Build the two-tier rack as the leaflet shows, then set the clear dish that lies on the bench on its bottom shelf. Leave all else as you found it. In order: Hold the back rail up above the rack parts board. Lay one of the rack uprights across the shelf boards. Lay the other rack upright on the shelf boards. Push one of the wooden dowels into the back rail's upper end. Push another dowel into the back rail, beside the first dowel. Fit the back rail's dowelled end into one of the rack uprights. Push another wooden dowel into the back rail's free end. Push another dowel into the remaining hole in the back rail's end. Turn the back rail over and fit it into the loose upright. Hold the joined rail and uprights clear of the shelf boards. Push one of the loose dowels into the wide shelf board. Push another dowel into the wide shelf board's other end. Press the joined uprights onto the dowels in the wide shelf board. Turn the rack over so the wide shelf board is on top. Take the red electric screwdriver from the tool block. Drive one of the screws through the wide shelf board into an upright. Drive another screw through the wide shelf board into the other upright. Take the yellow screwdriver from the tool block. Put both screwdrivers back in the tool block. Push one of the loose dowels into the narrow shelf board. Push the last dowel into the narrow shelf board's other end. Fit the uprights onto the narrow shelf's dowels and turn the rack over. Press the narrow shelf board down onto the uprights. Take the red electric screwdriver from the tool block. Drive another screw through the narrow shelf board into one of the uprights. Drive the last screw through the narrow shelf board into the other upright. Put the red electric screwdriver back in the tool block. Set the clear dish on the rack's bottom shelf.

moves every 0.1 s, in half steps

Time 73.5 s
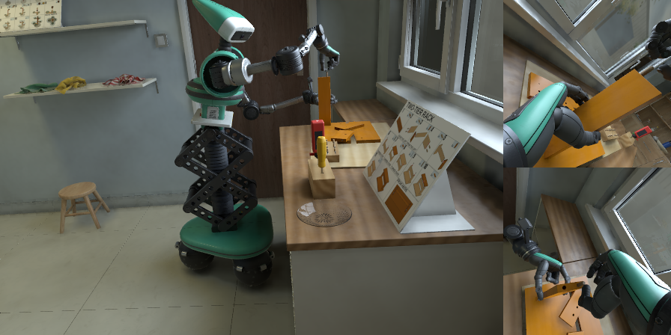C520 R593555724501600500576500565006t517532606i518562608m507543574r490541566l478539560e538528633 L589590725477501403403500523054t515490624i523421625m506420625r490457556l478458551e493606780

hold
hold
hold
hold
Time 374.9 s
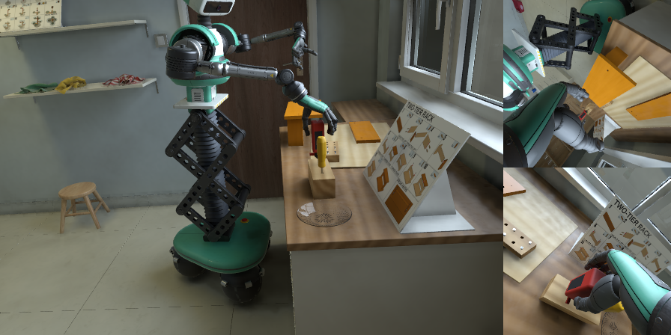C520 R552584562500600500600500495059t515514625i521586626m504589625r488590622l473592608e446515555 L572541751550544425581447522088t515505624i524402625m506402625r490460566l479461560e488516806

R500534500t500491499i500503499m500499500r500499500
R498526501
R497514500i500503500
hold
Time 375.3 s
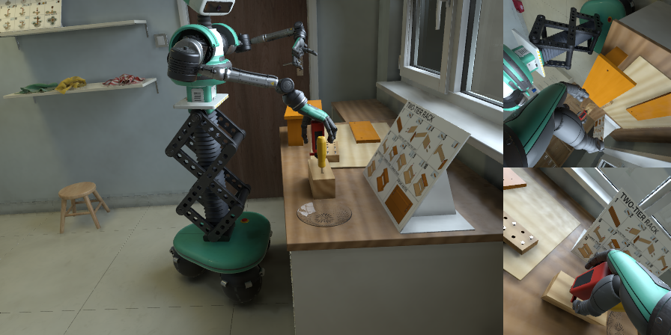C520 R552590562500600500600500495067t515506624i521588625m504588625r488589622l473591609e447516556 L572541751550544425581447522088t515505624i524402625m506402625r490460566l479461560e488516806

R500500500
Rt500504500i500497500m500497500r500497500l500496501
Rt500507501i500496500m500495500r500495500l500494501
Ri500496500m500495500r500495500
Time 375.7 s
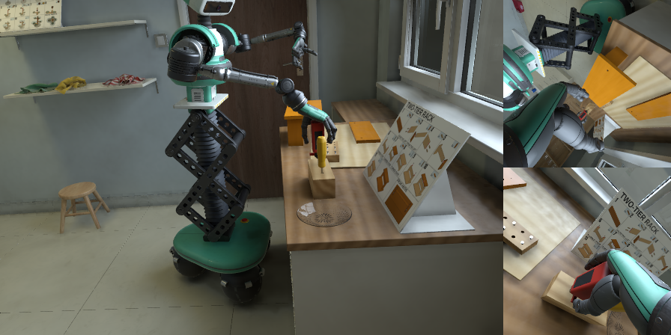C520 R552590562500600500600500495060t515510625i521585626m504585625r488586622l473585610e447516555 L572541751550544425581447522088t515505624i524402625m506402625r490460566l479461560e488516806

Rt500505500i500496500m500495500r500495500l500496500
Ri500496500m500495500r500495500
Rt500503500i500496500m500495500r500495500l500497499
Rt499504500i500495500m500495500r500495500l500497500
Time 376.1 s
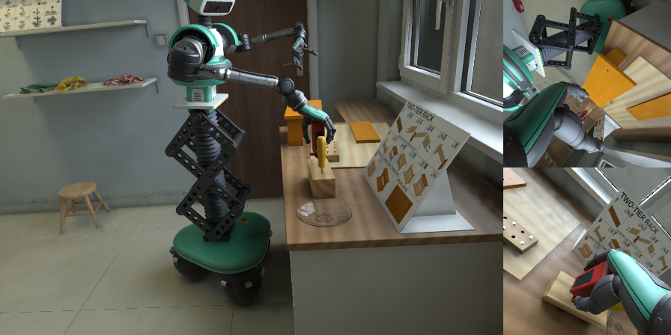C520 R552590562500600500600500495050t515515625i521580626m504579625r488579622l473581609e447516555 L572541751550544425581447522088t515505624i524402625m506402625r490460566l479461560e488516806

Ri500495500m500495500r500495500l500496500
Rt500504500i500495500m500495500r500495500l500495500
Rt500504500i500494500m500495500r500495500
Rt501500500i500494500m499500500r500495500l500496500
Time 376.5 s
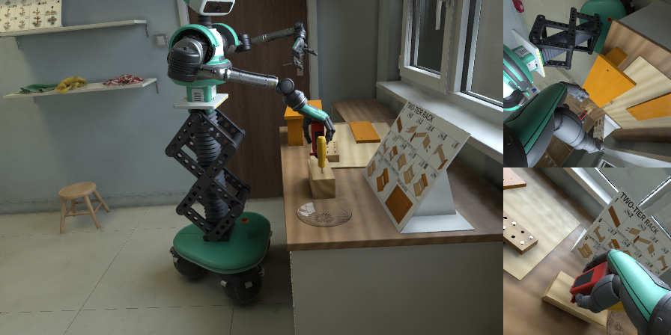C520 R552590562500600500600500495041t515519625i521574626m504574626r488574622l473576609e447516555 L572541751550544425581447522088t515505624i524402625m506402625r490460566l479461560e488516806

Rt500500499i500499500m500499500r499500500l500495500
Rt501520496i500490498m500494498r500498499l500495500
Rt503539487i500480494m500488496r500495499
R499496498t505548478i499472491m500485495r501492498
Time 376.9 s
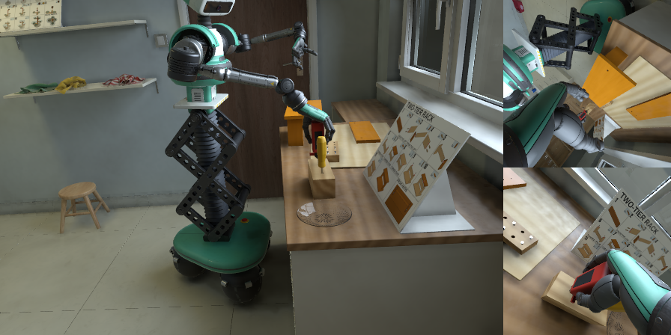C520 R552590562500600500600500495036t516522624i521573625m504573625r487573621l473571609e447516556 L572541751550544425581447522088t515505624i524402625m506402625r490460566l479461560e488516806

R500482500i499472490m501485495
R500466500t505547477i499470489m501483494l500498500
R500448500
R501436502l500498500
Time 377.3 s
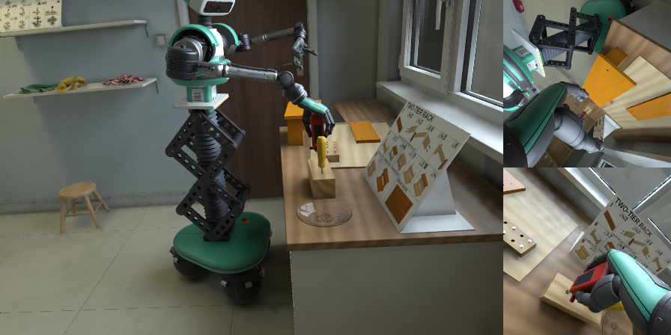C520 R552583562500600500600500495035t517523624i518573625m503573625r488571621l473569609e446515555 L572541750550545425581447522088t515505624i524402625m506402625r490460566l479461560e488516806

R500426503
R500422500
R500428500
R500440500t502547477i502469490m501484495
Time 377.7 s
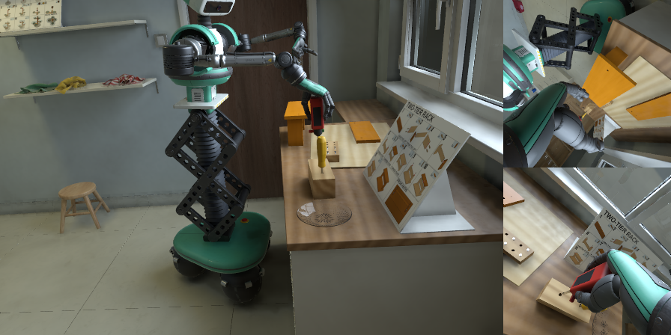C520 R552568562500600500600500495035t518523624i518574625m503572625r488571621l473568609e444512555 L572541751550544425581447522088t515505624i524402625m506402625r490460566l479461560e488516806

R498464501
R498484501
hold
Rt501547476i500469489
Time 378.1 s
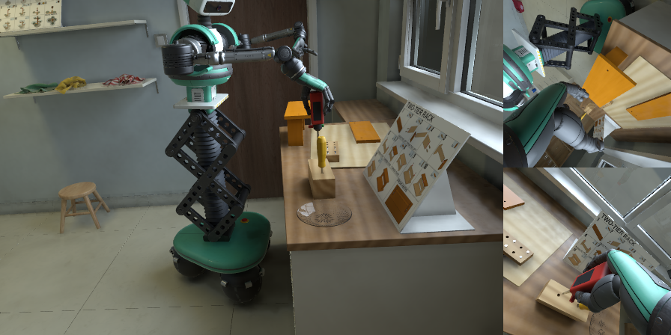C520 R552565562500600500600500495035t517523624i520573626m503573625r488572621l473568609e443512555 L572542750550545425581447522088t515505624i524402625m506402625r490460566l479461560e488516806

hold
hold
hold
R500498503
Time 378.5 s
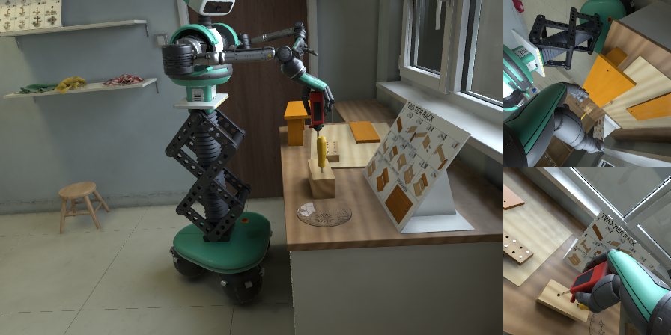C520 R552565562500600500600500495035t516523624i522573626m504573625r488572621l473568609e443512555 L572541751550544425581447522088t515505624i524402625m506402625r490460566l479461560e488516806

hold
hold
Rt501547477m501483494
hold
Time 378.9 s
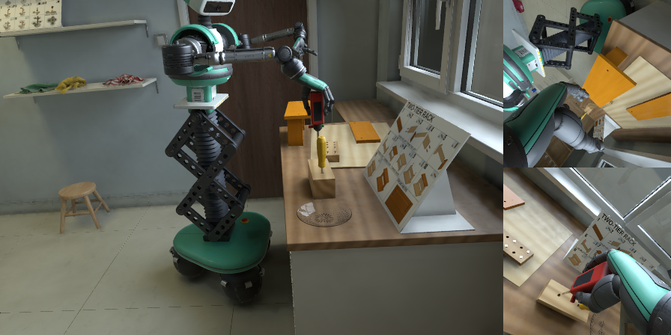C520 R552565563500600500600500495035t515523624i522573626m504573625r488573621l473568609e443512555 L572541750550544425581447522088t515505624i524402625m506402625r490460566l479461560e488516806

B500504500
B500514500
B500527500
B499537500
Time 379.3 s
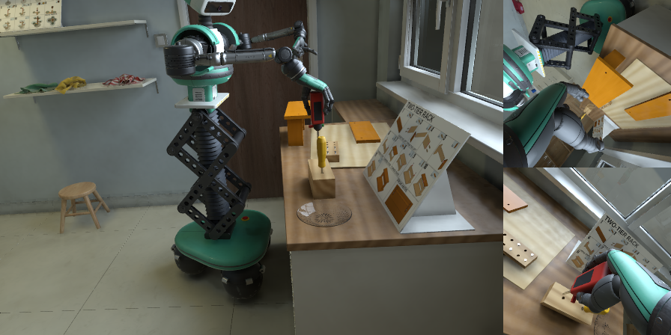C520 R553566569500600501600500495035t515523624i522573626m504573626r488573621l473568609e444512561 L573541757550545426581446522088t515505624i524402625m506402625r490460566l479461560e489516812

B499542501
B500539501
B500530500
B500516499
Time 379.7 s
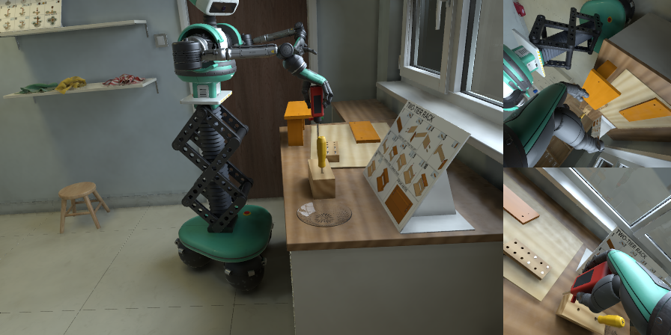C520 R556564586500600499600500496035t515523624i522573626m504573626r488573621l473568609e447512577 L576542775550544425582447523088t515505624i524402625m506402625r490460566l479461560e491516827

hold
hold
Rt504547477
hold
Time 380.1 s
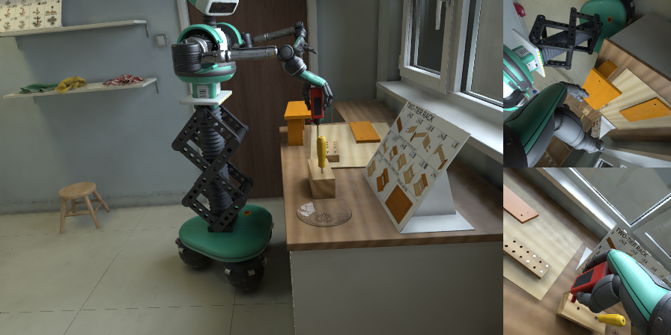C520 R555565584500600500600500495035t515523624i522573626m504573625r488573621l473568609e447512578 L576541772550545426581446522088t515505624i524402625m506402625r490460566l479461560e492516828

hold
hold
hold
hold
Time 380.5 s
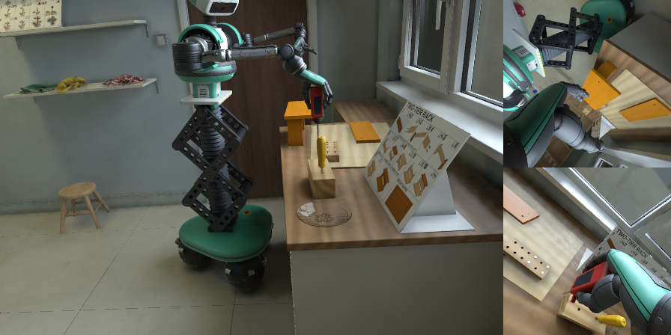C520 R556565585500600500600500495035t515523624i522573626m504573625r488573621l473568609e447512578 L576542773550544425581447522088t515505624i524402625m506402625r490460566l479461560e492516829

hold
hold
R514500530500484500500
R530504556500470500500
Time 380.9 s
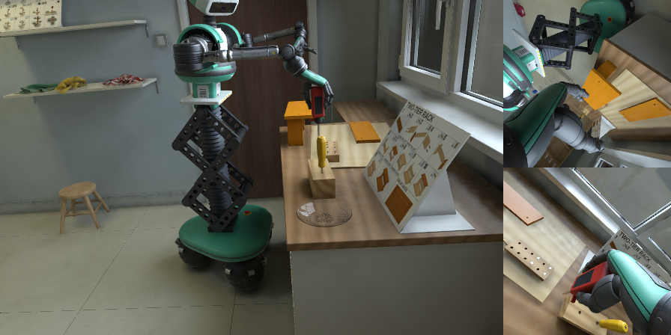C520 R557565589500600500600500503035t515523624i522573626m504573625r488573621l473568609e448512578 L576541773550544426581446522088t515505624i524402625m506402625r490460566l479461560e492516829

R539506571500460500500
R543506573500458500500
R540508573500458500500
R535510566499462498500
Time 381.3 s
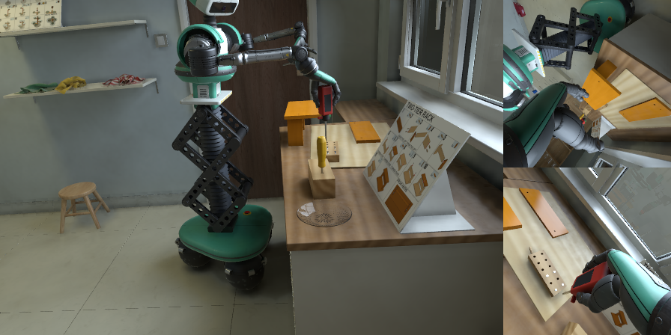C520 R566568604500600500595500533035t515523624i522573626m504573625r488573621l473568609e460517579 L576542773550545426581447522088t515505624i524402625m506402625r490460566l479461560e492516829

R528518554499470498500
R521526539500478500500
R510532522500488500500
R502532506
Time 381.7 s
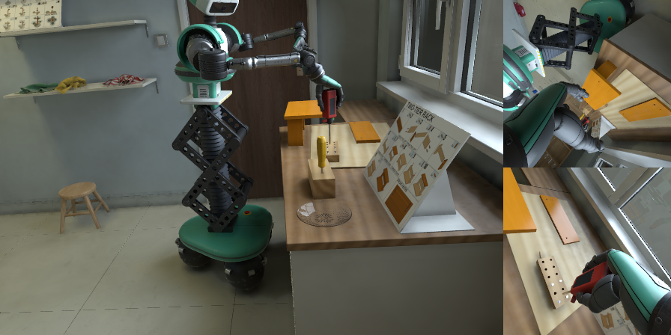C520 R570574611500600500589500545035t515523624i522573626m504573625r488573621l473568609e468521581 L576542773550545426582447522088t515505624i524402625m506402625r490460566l479461560e492516829

R499518498
R499504498
hold
hold
R494500492t505547477
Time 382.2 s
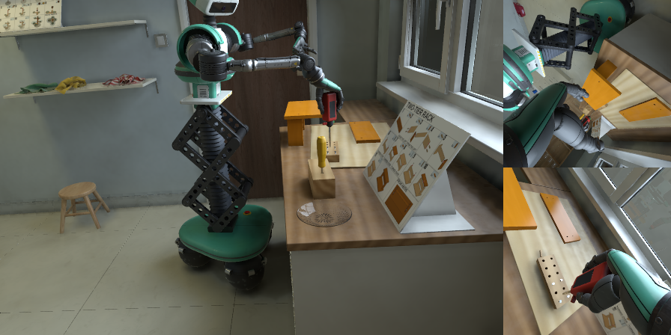C520 R570576611500600500589500545035t515523624i522573626m504573625r488573621l473568609e468521581 L576541773550544426581447522088t515505624i524402625m506402625r490460566l479461560e492516829

R486504483500498500500
R484504480
R487504484
R492506491
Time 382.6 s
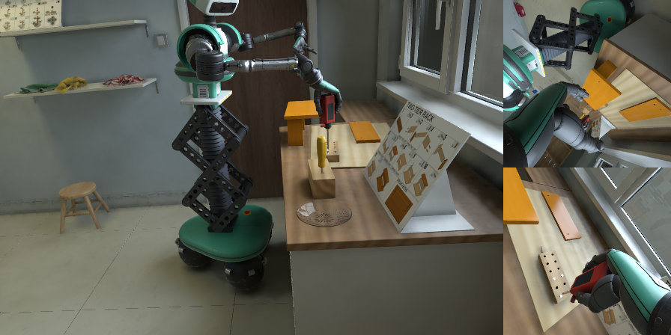C520 R568577607500600500589500546035t516523624i522573626m504573625r488573621l473568609e465521580 L576541773550544426581447522088t515505624i524402625m506402625r490460566l479461560e492516829

R497512497
R500512500
R501508502
R498506501
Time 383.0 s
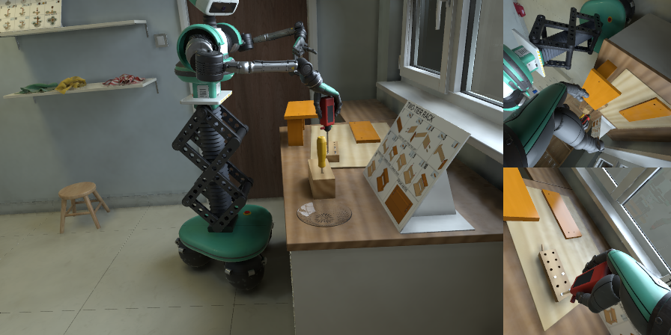C520 R567579607500600500589500546035t516523624i522573626m504573625r488573621l473568609e465521580 L576541773550544425581447522088t515505624i524402625m506402625r490460566l479461560e492516829

R498508501
hold
hold
R500504500501500502500
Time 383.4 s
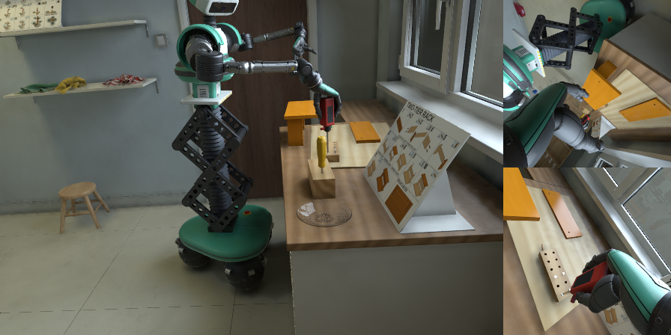C520 R567580607500600500589500546035t516523624i522573626m504573625r488573621l473568609e465522581 L576541773550544425581447522088t515505624i524402625m506402625r490460566l479461560e492516829

R497504500
R499504498
R500504497
R500498497
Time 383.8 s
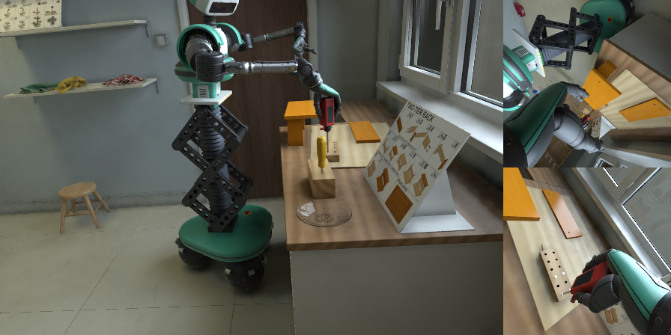C520 R567580607500600500589500546035t516523624i522573626m504573625r488573621l473568609e465522581 L576541773550544425581447522088t515505624i524402625m506402625r490460566l479461560e492516829

R498490501
R498480501
R500468500
R498462501
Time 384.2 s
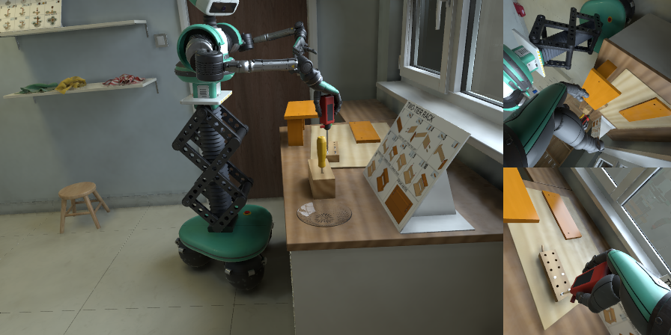C520 R567577607499600500589500546035t516523624i522573626m504573625r488573621l473568609e464521580 L576542773550545426582447522088t515505624i524402625m506402625r490460566l479461560e492516829

R500460503
R501460502e499486498
R501458502e499486498
R497450505e497482497
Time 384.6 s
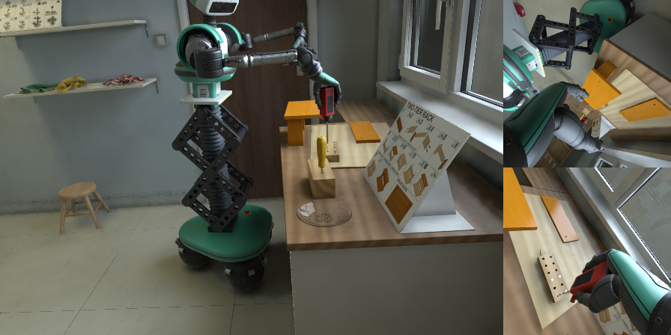C520 R567569607500600500589500546035t516523624i522573626m504573625r488573621l473568609e464518580 L576541773550544426581447522088t515505624i524402625m506402625r490460566l479461560e492515829

R493442516e495484497
R483442542500502500500
R474450570500504500500
R468458588500506500500
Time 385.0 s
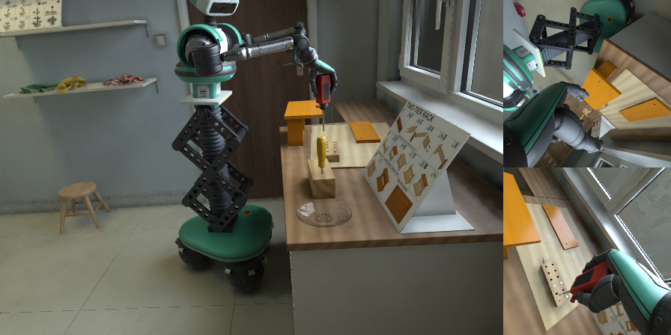C520 R564558615499600500589500545035t516523624i522573626m504573625r488573621l473568609e463516579 L576541773550545426581447522088t515505624i524402625m506402625r490460566l479461560e492516829

R466460594
R465462597500504500500
R465462597500504500500
R467462596500504500500
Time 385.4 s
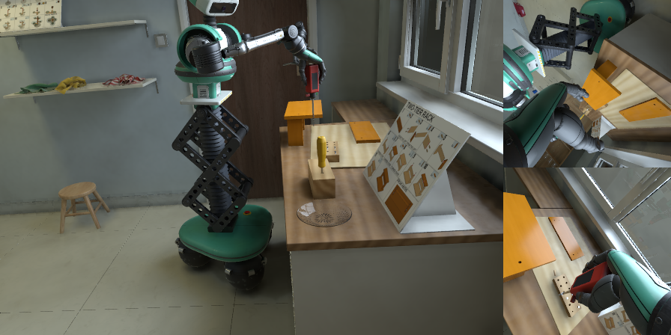C520 R557550636500600500591500541035t516523624i522573626m504573625r488573621l473568609e465514580 L576542773550545426581447522088t515505624i524402625m506402625r490460566l479461560e492516829

R466464592501504502500
R469466586501504502500
R471468579500504500500
R474472573500504500500e540486514
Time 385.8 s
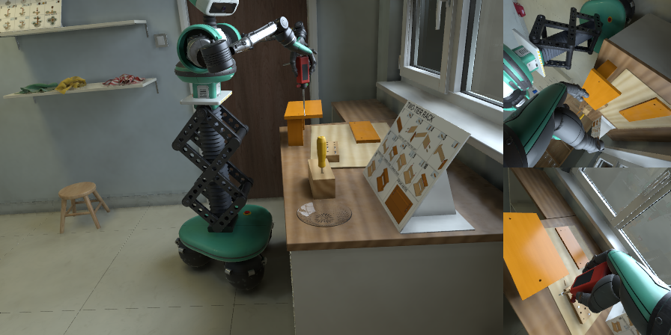C520 R551543654500600500592500538035t516523624i522573626m504573625r488573621l473568609e473514582 L576542773550545426581447522088t515505624i524402625m506402625r490460566l479461560e492516829

R476476566e541490516
R480480558500502500500e539492517
R482492548501502502500
R488504530
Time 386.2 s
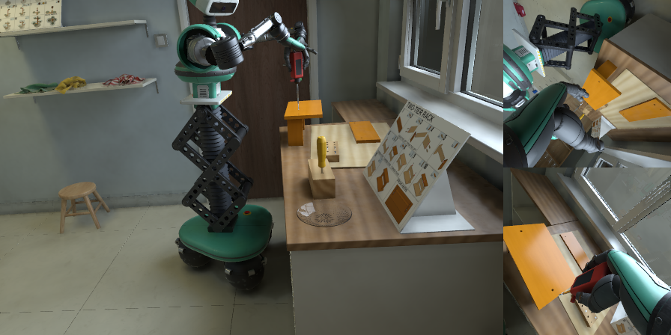C520 R546539667500600500593500536035t516523624i522573626m504573625r488573621l473568609e481512586 L576541773550544425581446522088t515505624i524402625m506402625r490460566l479461560e492515829

R493522513
R497518503500500500500
hold
hold
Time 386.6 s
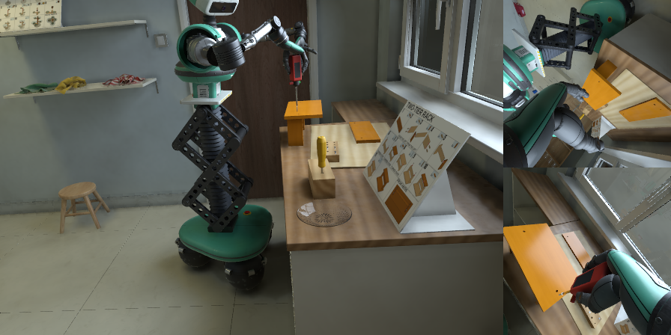C520 R546543668500600501593500536035t516523624i522573626m504573625r488573621l473568609e482513586 L576542773550545426581447522088t515505624i524402625m506402625r490460566l479461560e492516829

hold
R502498509
R505502516497502500500
R507502518
